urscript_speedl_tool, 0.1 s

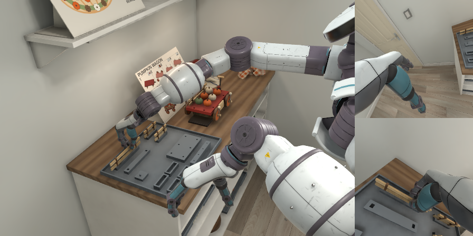R -263 836 1126, 0 100 0, -88 0 48, 1, tips 22 46 153, 34 67 155, 9 67 154. L 28 629 575, -1 100 0, 100 1 8, 119, tips 21 14 152, 30 -130 154, 6 -130 154. Base. Camera 897, -3 53 85, 100 6 0

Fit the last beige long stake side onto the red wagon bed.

speedl(in_tool([-0.004, -0.003, -0.092, 0.00, 0.00, 0.00]), a=5) # right
rq_move(255) # right
set_thumb([0.000, 0.000, 0.000]) # right
set_index([0.000, 0.000, 0.000]) # right
set_middle([0.006, -0.009, -0.013]) # right
speedl(in_tool([0.000, 0.000, 0.000, 0.00, 0.00, 0.00]), a=5) # left
rq_move(0) # left
set_thumb([0.000, 0.000, 0.000]) # left
set_index([0.000, 0.000, 0.000]) # left
set_middle([0.000, 0.000, 0.000]) # left
set_base([0.000, 0.000, 0.00])
